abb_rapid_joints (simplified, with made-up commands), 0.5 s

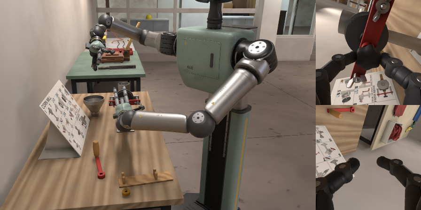R joints 99 115 -77 114 -71 48 30, 374 -452 392, 47 68 -56, -1 64 76, 24, tips 0 -22 145, 23 100 131, 0 20 146, -23 101 131. L joints 52 -4 -79 70 -44 38 44, 308 -326 199, -59 -80 -4, -16 17 -97, 28, tips 0 23 145, 23 -92 137, 0 -22 146, -23 -92 138. Torso joints 716. Base. Camera 1074 724 696, -64 -68 -36, -73 69 1
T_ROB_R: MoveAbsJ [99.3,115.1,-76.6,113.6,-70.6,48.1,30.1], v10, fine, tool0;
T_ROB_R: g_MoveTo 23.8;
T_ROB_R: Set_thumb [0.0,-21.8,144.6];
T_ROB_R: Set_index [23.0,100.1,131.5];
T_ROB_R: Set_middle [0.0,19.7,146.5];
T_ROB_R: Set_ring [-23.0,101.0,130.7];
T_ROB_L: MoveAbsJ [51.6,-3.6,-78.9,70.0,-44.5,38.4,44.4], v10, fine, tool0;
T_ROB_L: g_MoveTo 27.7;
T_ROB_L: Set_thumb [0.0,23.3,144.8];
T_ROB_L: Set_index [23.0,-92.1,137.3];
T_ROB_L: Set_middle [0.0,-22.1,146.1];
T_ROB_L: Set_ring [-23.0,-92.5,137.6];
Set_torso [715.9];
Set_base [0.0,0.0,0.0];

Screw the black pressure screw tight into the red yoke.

T_ROB_R: MoveAbsJ [99.4,115.1,-76.4,113.6,-70.7,48.2,30.1], v10, fine, tool0;
T_ROB_R: g_MoveTo 24.0;
T_ROB_R: Set_thumb [0.0,-22.4,144.5];
T_ROB_R: Set_index [23.0,103.5,128.1];
T_ROB_R: Set_middle [0.0,20.7,146.3];
T_ROB_R: Set_ring [-23.0,102.7,129.1];
T_ROB_L: MoveAbsJ [58.3,0.7,-92.9,77.9,-21.3,39.0,-6.9], v150, fine, tool0;
T_ROB_L: g_MoveTo 13.1;
T_ROB_L: Set_thumb [0.0,9.7,140.4];
T_ROB_L: Set_index [23.0,-79.9,143.7];
T_ROB_L: Set_middle [0.0,-1.4,138.9];
T_ROB_L: Set_ring [-23.0,-88.5,139.6];
